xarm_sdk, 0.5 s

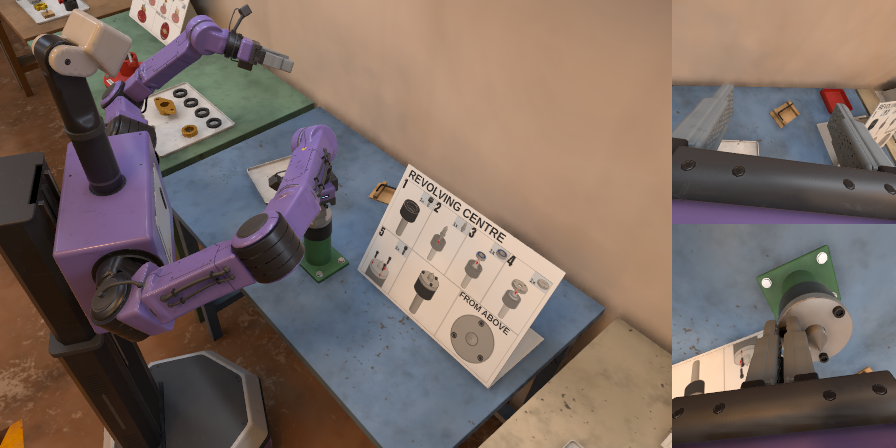R 458 1 978, 0 1 -100, -21 98 1, 9. L 472 401 1152, 90 -18 -39, -3 -93 35, 94. Base. Camera 282 -899 1883, 17 68 -71, 97 -25 -1
right.set_servo_cartesian([457.7, 1.2, 977.9, 179.6, -0.1, -167.9])
right.set_gripper_position(78)
left.set_servo_cartesian([472.0, 400.8, 1152.2, 138.2, -58.0, 35.1])
left.set_gripper_position(850)
base.move(0.0, 0.0, 0.0)

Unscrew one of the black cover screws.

right.set_servo_cartesian([457.7, 0.5, 977.8, 179.8, 0.3, -180.3])
right.set_gripper_position(213)
left.set_servo_cartesian([471.8, 400.4, 1152.5, 138.2, -58.0, 35.1])
